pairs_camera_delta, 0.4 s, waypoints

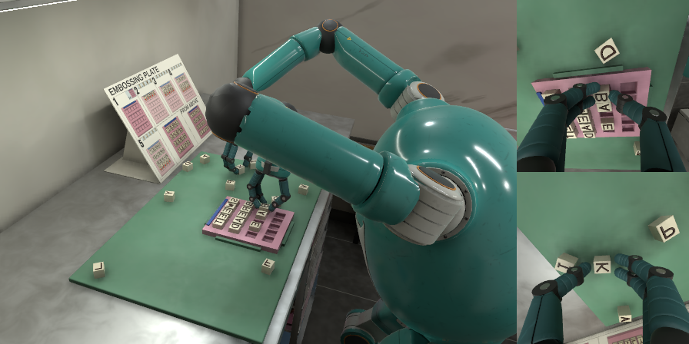R -57 -20 1206, -6 86 51, -70 33 -64, 33, tips 0 -26 145, 12 24 146, -12 24 147. L 21 81 1021, -15 88 45, 86 34 -38, 14, tips 0 17 145, 12 -12 146, -12 -18 147. Base. Camera 635, 6 -86 -51

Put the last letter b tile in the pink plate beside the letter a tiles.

R: position x=+0 y=+0 z=+0 grip=-5 thumb thumb_x=+0 thumb_y=+4 thumb_z=+0 index index_x=+0 index_y=-4 index_z=+0 middle middle_x=+0 middle_y=-5 middle_z=+0 | L: position x=+0 y=+3 z=+2 grip=-14 thumb thumb_x=+0 thumb_y=-7 thumb_z=-2 index index_x=+0 index_y=+1 index_z=+0 middle middle_x=+0 middle_y=+10 middle_z=-3 | base forward=+0 left=+0 turn_left=+0.0
